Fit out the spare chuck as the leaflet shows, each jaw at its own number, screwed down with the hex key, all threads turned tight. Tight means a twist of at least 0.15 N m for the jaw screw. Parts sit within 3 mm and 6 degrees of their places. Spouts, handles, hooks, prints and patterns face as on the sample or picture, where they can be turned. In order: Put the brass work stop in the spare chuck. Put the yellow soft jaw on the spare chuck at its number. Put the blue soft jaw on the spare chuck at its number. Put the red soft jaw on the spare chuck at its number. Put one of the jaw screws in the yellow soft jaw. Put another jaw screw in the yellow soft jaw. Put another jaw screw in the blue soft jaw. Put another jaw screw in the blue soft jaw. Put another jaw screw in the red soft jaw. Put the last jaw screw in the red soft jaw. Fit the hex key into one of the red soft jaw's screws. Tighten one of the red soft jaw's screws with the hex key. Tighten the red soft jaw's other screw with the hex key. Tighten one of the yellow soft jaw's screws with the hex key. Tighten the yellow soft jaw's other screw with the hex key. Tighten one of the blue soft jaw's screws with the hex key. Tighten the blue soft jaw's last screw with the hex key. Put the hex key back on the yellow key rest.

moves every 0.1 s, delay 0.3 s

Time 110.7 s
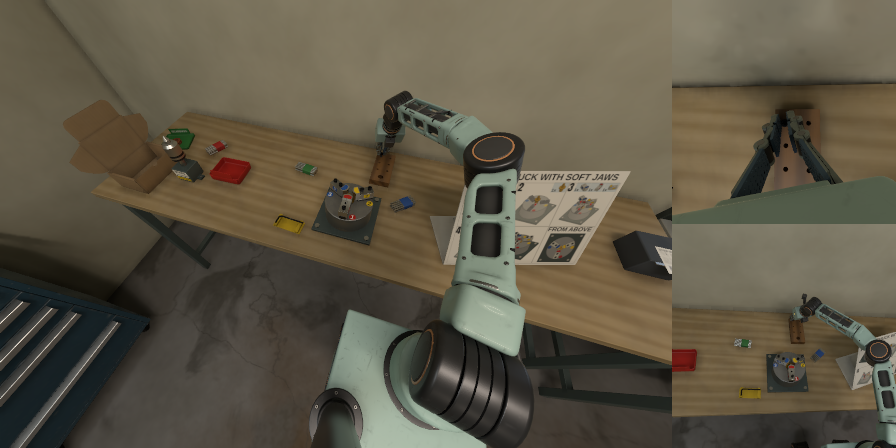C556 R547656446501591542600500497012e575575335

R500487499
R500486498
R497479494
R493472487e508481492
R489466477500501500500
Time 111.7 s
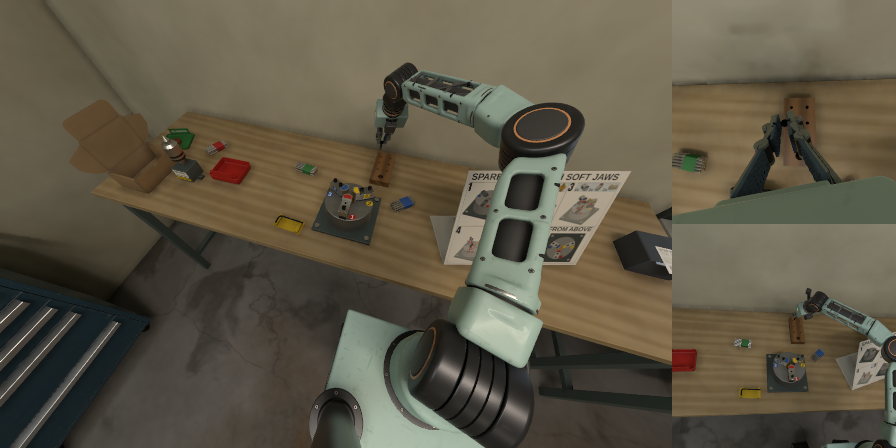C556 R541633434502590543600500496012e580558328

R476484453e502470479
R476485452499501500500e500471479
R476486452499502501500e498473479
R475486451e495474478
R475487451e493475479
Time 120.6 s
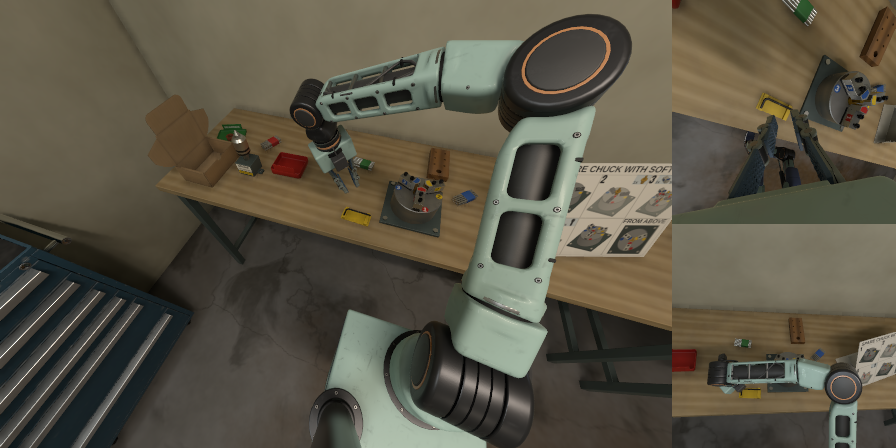C556 R510627370531594515586466537026e561533320

hold
hold
R500502501499499499500
R501504503497497498500
R501507505494494495500
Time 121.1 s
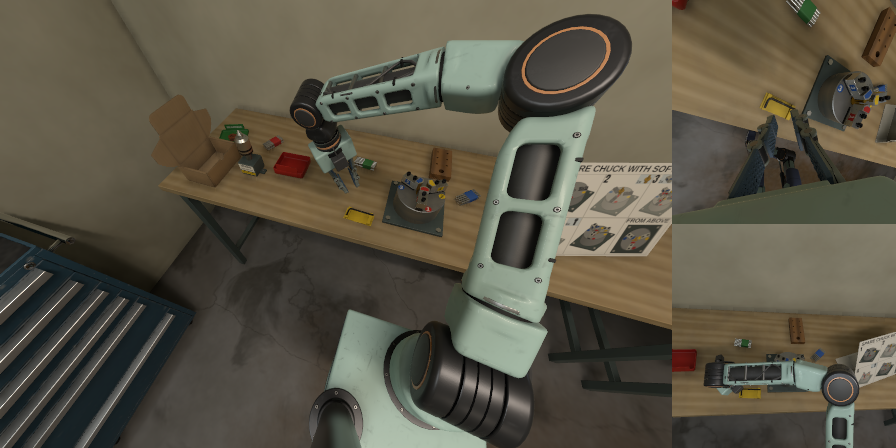C556 R510627370531594515587466537026e561533320

R501510506491492493500
R501513508489490493500
R502514509488489493500
R503514508487489492500
R502514507487489492500
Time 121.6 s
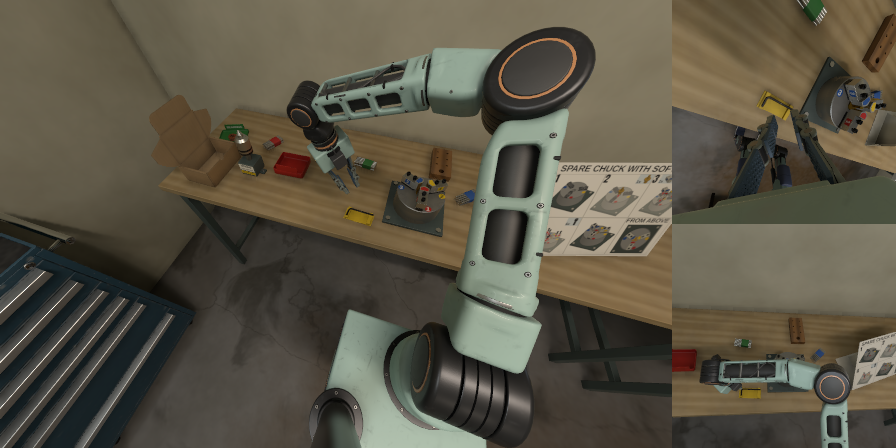C556 R510630372536593509581464546026e557537324

R501514506487489493500
R501515506486489493500
R501516505486490493500
R501516503486490494500e475519508
R501515502486490495500e471513504
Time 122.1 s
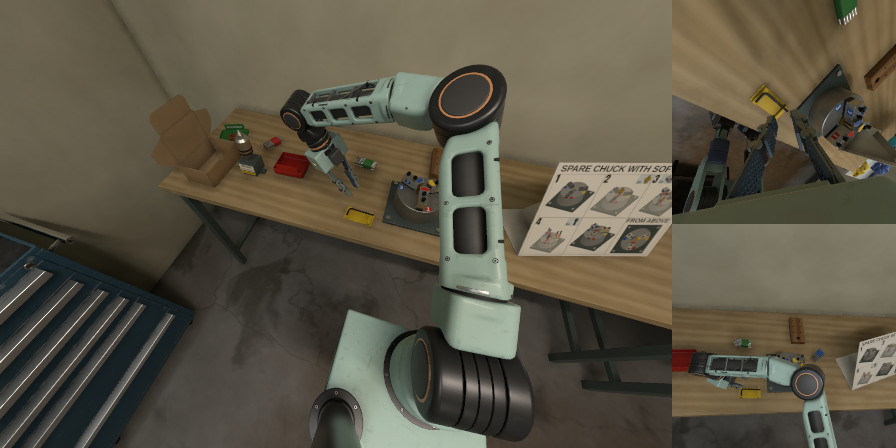C556 R511637376548588496564469570026e547549333

R501515502486490495500e469512502
R501516502485491495500e469517502
R501516501486492496500e472520503
R503515500489493497500e480517502
R505513499491494497500e488515501
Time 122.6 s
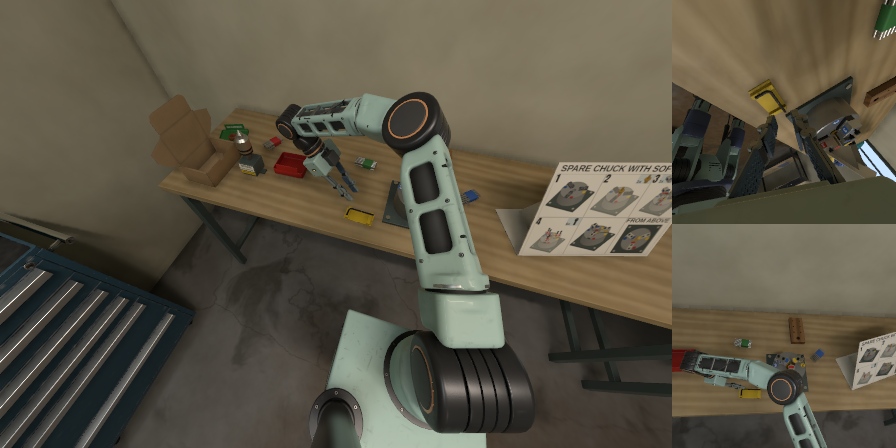C556 R512646378559579483546484587026e533559337

R505510498e495510502
R504507498498499500500e501503501
R503504499
R502502500
hold
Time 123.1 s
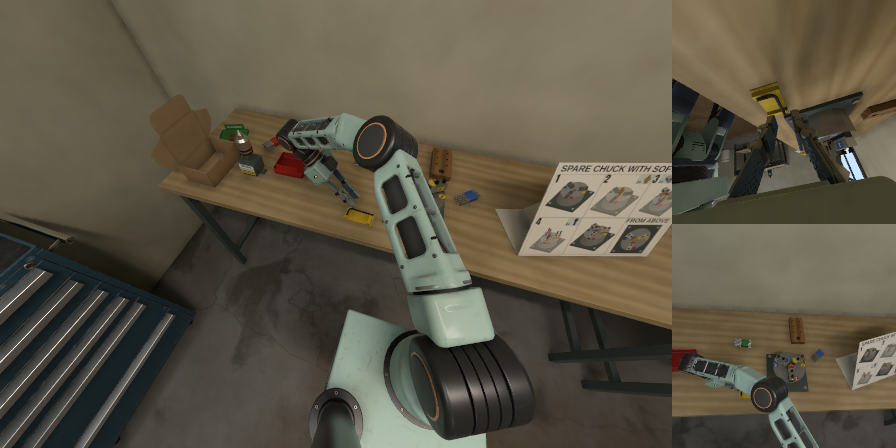C556 R513653378566571475536499593026e523568338

hold
hold
R501503498500499500500
R502507496
R506511494500499499500
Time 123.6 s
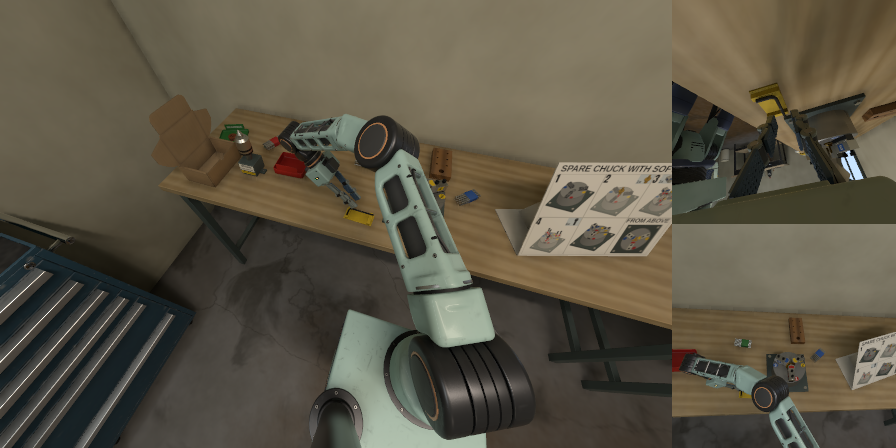C556 R514655378566571475536500593026e524568338

R510515494
R512516494
R513514495
R509509496
R505505498
